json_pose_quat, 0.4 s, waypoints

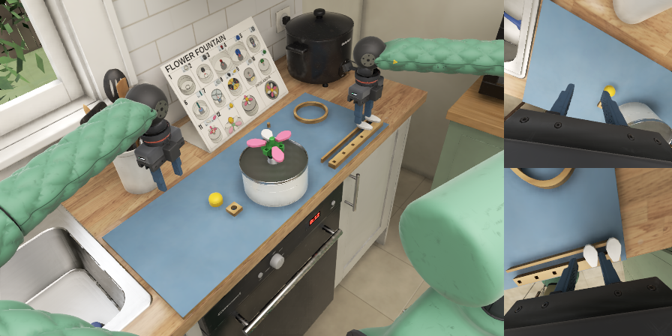R 748 -339 69, 0 0 -100, 31 -95 0, 39. L 686 279 160, -1 0 -100, 56 -83 -1, 50. Camera -57 337 799, 70 -26 -67, -42 -90 -10
{"right": {"position": [0.748, -0.339, 0.069], "rotation": [0.000, -0.988, -0.155, 0.001], "gripper": 0.039}, "left": {"position": [0.686, 0.279, 0.160], "rotation": [0.002, -0.956, -0.294, 0.002], "gripper": 0.050}}

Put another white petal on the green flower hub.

{"right": {"position": [0.750, -0.345, 0.064], "rotation": [0.000, -0.983, -0.186, 0.002]}}
